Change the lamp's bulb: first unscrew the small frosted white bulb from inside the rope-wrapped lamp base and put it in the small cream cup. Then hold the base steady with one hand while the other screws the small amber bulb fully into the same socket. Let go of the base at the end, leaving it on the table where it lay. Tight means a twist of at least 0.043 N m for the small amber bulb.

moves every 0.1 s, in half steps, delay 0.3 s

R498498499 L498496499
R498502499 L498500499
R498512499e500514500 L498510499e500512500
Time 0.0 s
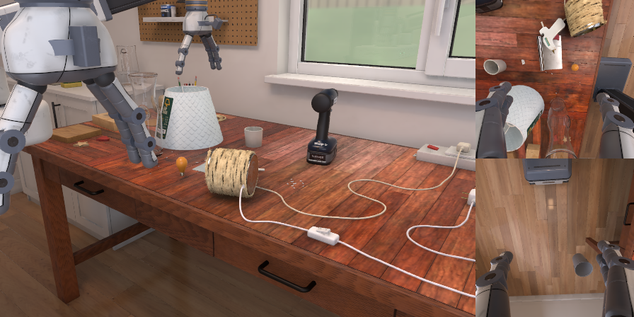C519 R462535336500600501562499578126t500425646i512574647m488574647e438479345 L472532533500600501438501422126t500575645i512426647m488426647e451478519

R498524499e500526500 L498524499e500528500
R497536501e500540500 L498538499e500542500
R497546501e497548501 L497546501e498550499
R498556499e498556499 L496554500e498556499
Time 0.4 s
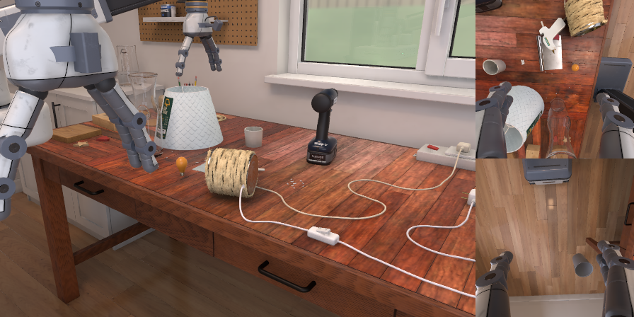C519 R462537336500600501562500578126t500425646i512574647m488574647e438480345 L472533533500600501438501422126t500575645i512426647m488426647e451479519

R498558499e500558500 L496556498e498558499
R498550499e498550499 L498550499e498552499
R498544499e498546499 L498546499e500548500
R496544498e498546499 L498544499e500548500
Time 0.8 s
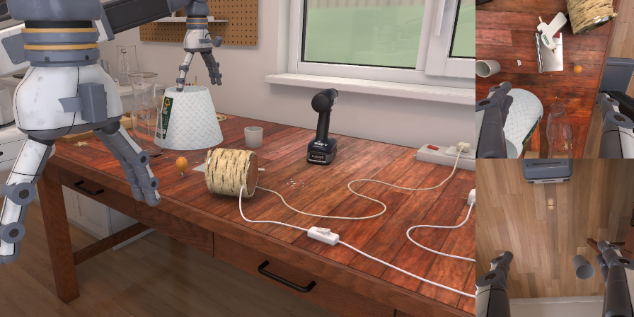C519 R462548336500600501562499578126t500425646i512574647m488574647e438491345 L472545533500600501438501422126t500575645i512426647m488426647e451489519

R496542498e498546499 L498542499e500546500
R498544499e500546500 L498544499e500546500
R497538501e500540500 L497538501e498540499
R497538501e499540502 L497536501e500540500
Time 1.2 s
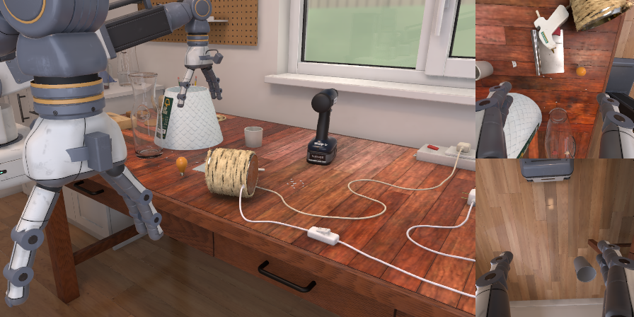C519 R462559336500600501562500578126t500425646i512574647m488574647e438501345 L472555533500600501438501422126t500575645i512426647m488426647e451500519

R498540499e500542500 L498538499e500542500
R498538499e500540500 L498538499e500542500
R498526499e500530500 L498526499e500532500
R498512499 L498512499
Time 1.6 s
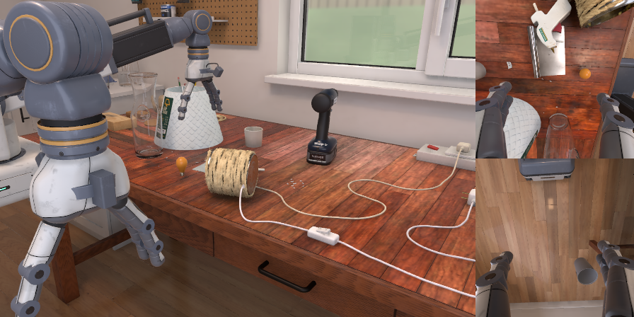C519 R462568336500600501562500578126t500425646i512574647m488574647e438510345 L472564533500600501438501422126t500575645i512426647m488426647e451508519

hold
hold
hold
hold
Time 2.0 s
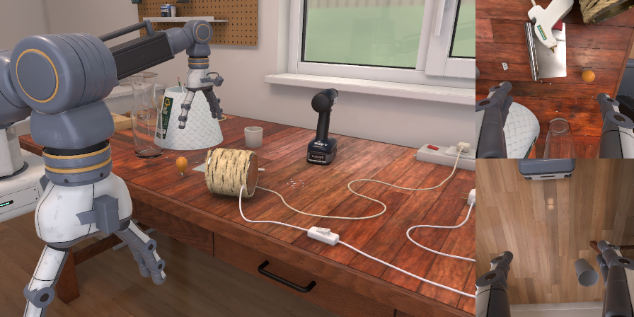C519 R462572336500600501562500578126t500425646i512574647m488574647e438517345 L472569533500600501438501422126t500575645i512426647m488426647e451515519

hold
Lt500492504i500504502m500504502
Lt500462511i500514506m500514506
Lt500430507i500537510m500537510
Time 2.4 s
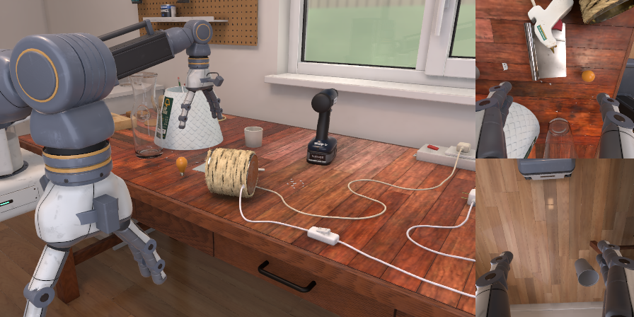C519 R462573336500600501562500578126t500425646i512574647m488574647e438517345 L472569533500600501438501422126t500575645i512426647m488426647e451515519

Lt500409489i500557507m500557507
Lt500422476i500545504m500545504
Li500526500m500526500
hold
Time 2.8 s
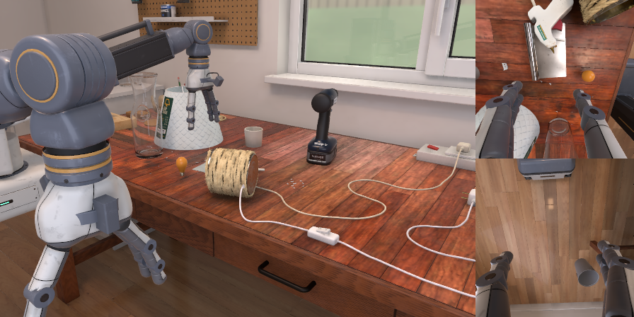C519 R462573336500600501562500578126t500425646i512574647m488574647e438517345 L472569533500600501438501422059t500525657i512449655m488449655e451515519

Lt500487491
Lt500486490
Rt500498499i500503499m500503499 Lt500487490
Rt500490494i500510495m500510495 Lt500486489i500510499m500510499
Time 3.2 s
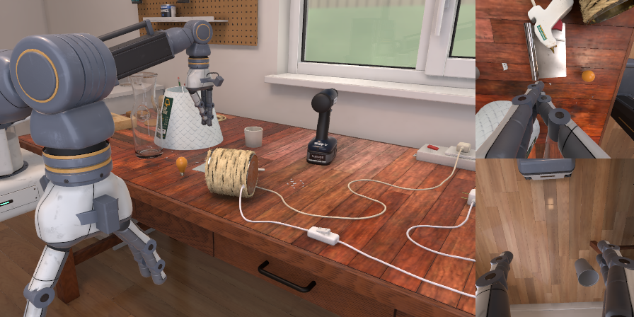C519 R462573336500600501562500578126t500425646i512574647m488574647e438517345 L472569533500600501438501422000t500477642i512474658m488474658e451515519

Rt500481487i500520488m500520488 Lt500487489
Rt500477483i500524484m500524484 Lt500485488i500509499m500509499
Rt500482485i500519486m500519486 Lt500485487
Li500508500m500508500
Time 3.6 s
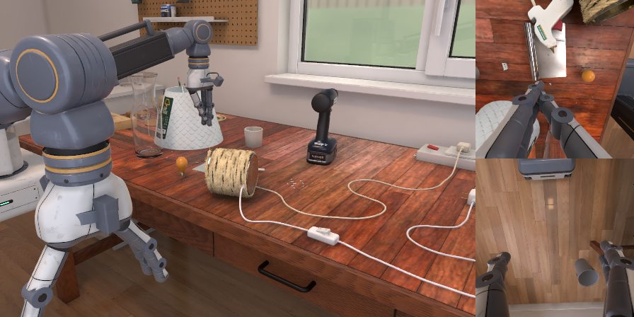C519 R462573336500600501562500578126t500419642i512580644m488580644e438517345 L472569533500600501438501422000t500478643i512475658m488475658e451515519

Rt500496496
Li500507500m500507500
Rt500500501i500499500m500499500 Li500509499m500509499
R500498509503506499500t500509508i500490506m500490506 L498498495499500497500t500485487i500511499m500511499
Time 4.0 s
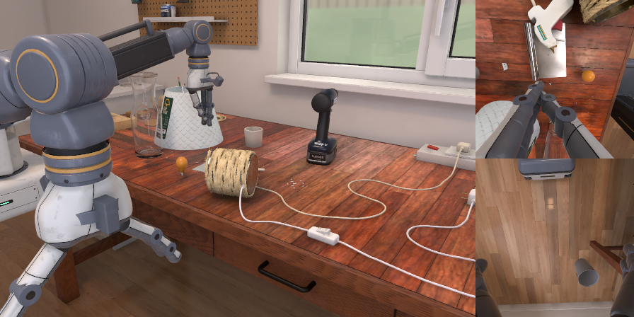C519 R462573336500600501562500578126t500399626i512600630m488600630e438517345 L472569533500600501438501422000t500478642i512474658m488474658e451515519

R503498523505518498500t500512510i500493504m500493504 L497500488494502493500t500485487i500513499m500513499
R508498550510536498500t500508506i500495503m500495503 L496504474488502488500t500485486i500513499m500513499
R516500577515556496500t500506504i500496503m500496503 L496508461482504481500i500511499m500511499
R522500598520570494500t500502501i500498501m500498501 L496512450478504475500t500480482
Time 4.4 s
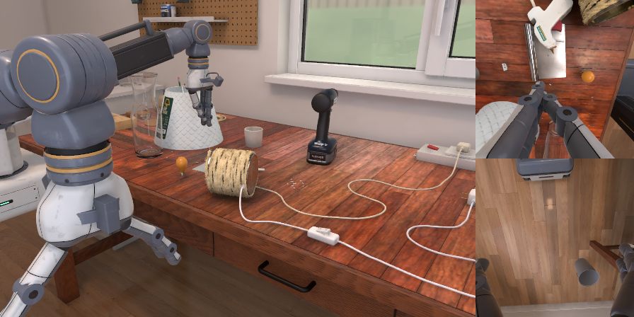C519 R462573338501600502567498574126t500405632i512593634m488593634e438517346 L472569532502600499437501422000t500480643i512477658m488477658e450515518

R523500605525576494500t500509505i500493504m500493504 L496512446477504474500t500479481
R522500608525578494500t500500501i500498501m500498501 L496512446475504473500t500483485
R523502609524578495500t500504502i500494503m500494503 L496512446475506473500t500485486i500510499m500510499
R523500611526578496500t500498499i500501500m500501500 L496512446475506473500t500486486i500509499m500509499
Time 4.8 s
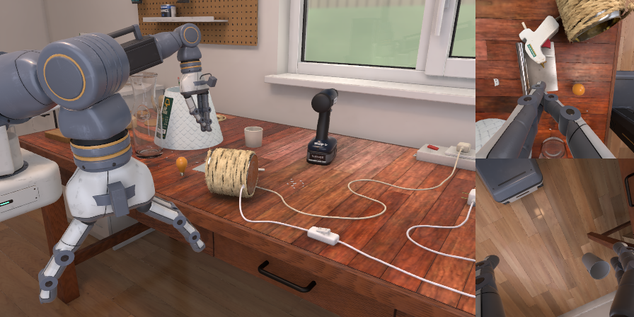C519 R466573354506599512590489542126t500410635i512590636m488590636e439518353 L472572523516598487436500423000t500480642i512477658m488477658e444518517

R524500614526578496500 L499512445475504473500t500485485
R525500616528578497500 L498512446475504473500i500509499m500509499
R527500622529578498500 L497512448477506474500t500484484
R528500624531578499500 L495510456481504478500t500484485i500508499m500508499
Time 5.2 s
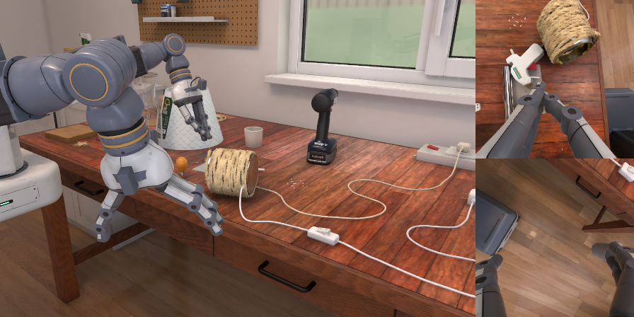C519 R472574381521595523596485478126t500412637i512587638m488587638e435521372 L472575510535588467433499426000t500482642i512478658m488478658e432527514

R527500626532576501500 L496506470487502485500t500484484
R529500627534572502500 L498502484493502492500
R530500628536570503500 Lt500484484
R529502627538566504500 L498498499498500499500
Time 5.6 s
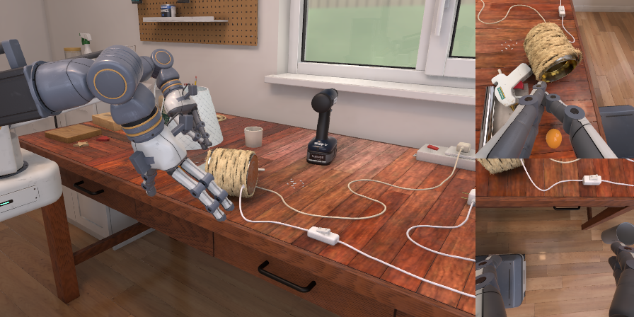C519 R478574404533590527574493433126t500412637i512588638m488588638e433523386 L472577501546577456431500428000t500482642i512479658m488479658e426533512

R529502627540562505500
R530500628541560505500 Lt500481482
R530500628541558505500
R529500625540556505500
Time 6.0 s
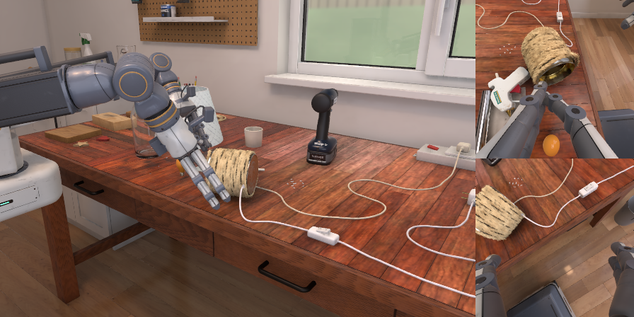C519 R485575431544585530533516407126t500412637i512588638m488588638e433526407 L472578500547575454430500428000t500484641i512480658m488480658e425535512

R527500622540554505500 Lt500480481
R521498599533546504500 Lt500483484
R514498567523532504500 Lt500482483
R506498536513516501500 Lt500480480
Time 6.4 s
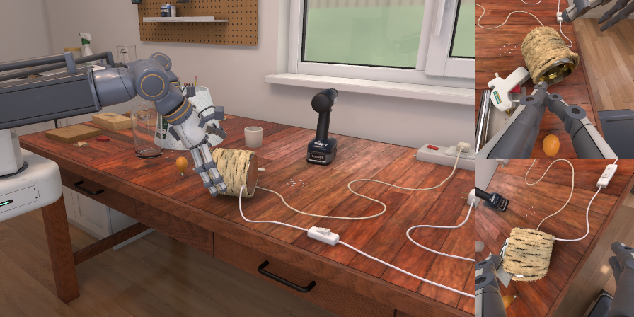C519 R492575461555577533488547412126t500412637i512588638m488588638e435531434 L472578500547575454430500428000t500483641i512480658m488480658e424535512

R502498514 Lt500483484
Lt500482483
Lt500482483
R499496497500502500500 Lt500483484
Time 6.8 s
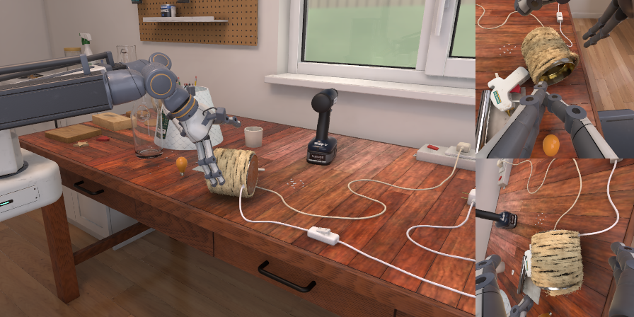C519 R495575471558574533474556421126t500412637i512588638m488588638e435533443 L472578500547575454430500428000t500484641i512480657m488480657e424535512

hold
hold
R498498499 L497496497
Lt500480481
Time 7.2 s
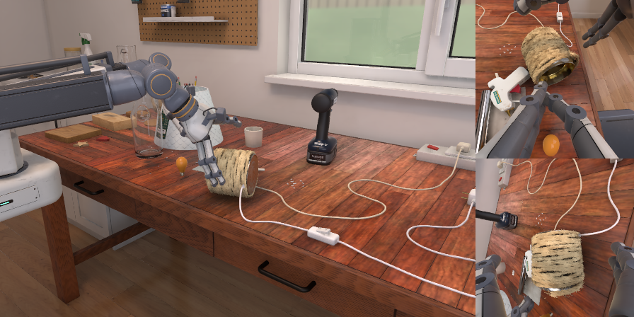C519 R495575471559574533473556421126t500412637i512588638m488588638e435533443 L472578500547575454430500428000t500484641i512480657m488480657e424535512

Lt500483484
Lt500482483
Lt500480481
R498498499t500503503i500495504m500495504 Lt500482484
